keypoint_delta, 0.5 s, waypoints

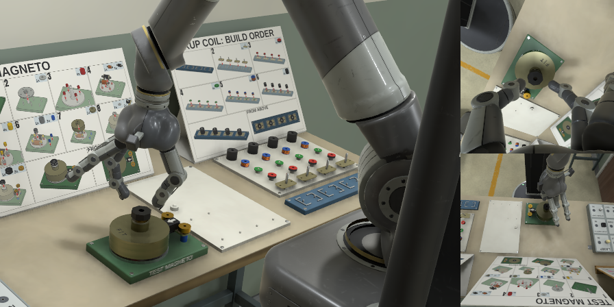R -91 649 1257, -4 100 1, -96 -4 26, 44, tips 0 -35 176, 30 124 157, 0 33 178, -30 124 157. Camera 778, 5 40 91, 99 -11 0

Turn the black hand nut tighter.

R502534501507499510493500484t500500500i500500500m500500500r500500500
